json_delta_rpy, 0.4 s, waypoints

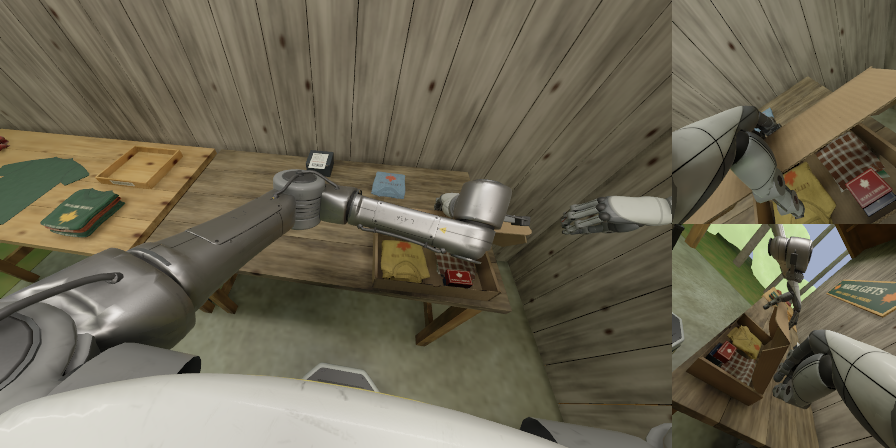R 571 -551 263, 25 26 -93, 8 95 29, 3, tips 17 41 134, 25 60 136, 6 60 135, -11 61 131. L 549 -245 239, 0 -9 -100, -100 2 0, 99, tips 9 6 134, 25 -109 136, 7 -108 136, -11 -109 131. Base. Head 9 52. Camera 130 6 734, 61 10 -79, 15 -99 0

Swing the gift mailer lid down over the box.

{"right": {"position": {"x": -4.5, "y": 29.7, "z": 40.0}, "rotation": {"roll": -2.1, "pitch": 2.6, "yaw": 0.8}, "thumb": {"thumb_x": -0.3, "thumb_y": -0.2, "thumb_z": 0.1}, "index": {"index_x": 0.0, "index_y": -0.1, "index_z": 0.0}, "middle": {"middle_x": 0.0, "middle_y": 0.3, "middle_z": 0.7}, "ring": {"ring_x": 0.0, "ring_y": -0.4, "ring_z": 0.0}}, "left": {"position": {"x": -0.3, "y": -1.1, "z": 0.2}, "rotation": {"roll": 0.0, "pitch": 0.1, "yaw": 0.0}, "grip": 0.93, "thumb": {"thumb_x": -0.1, "thumb_y": -0.4, "thumb_z": 0.0}, "index": {"index_x": -0.1, "index_y": 1.6, "index_z": 0.3}, "middle": {"middle_x": -0.3, "middle_y": 1.6, "middle_z": 0.0}, "ring": {"ring_x": -0.9, "ring_y": -0.3, "ring_z": 0.2}}, "base": {"forward": 0.2, "left": 0.6, "turn_left": 0.0}}
